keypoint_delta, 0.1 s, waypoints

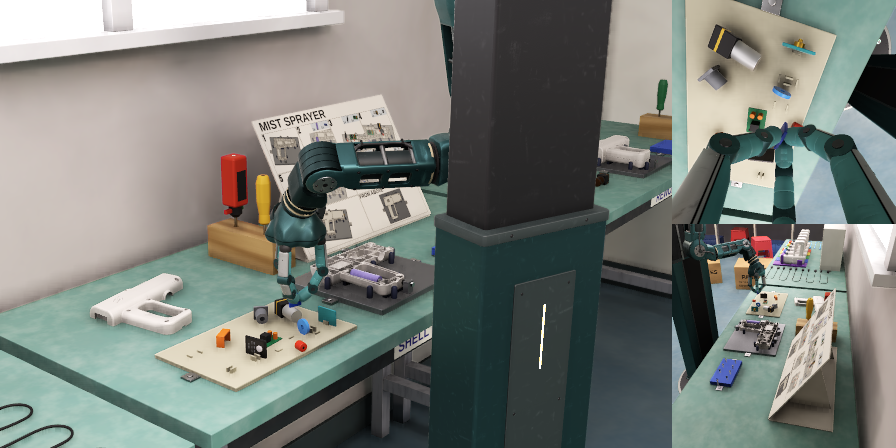R -66 578 1432, 0 100 -1, 60 0 -80, 4, tips 0 -11 152, 8 5 151, -8 5 151. Base. Camera 674, 0 30 95, 100 0 0

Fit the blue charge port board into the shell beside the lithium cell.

R560500561500499506480500506t500508496i494495497m507494496 B500500500
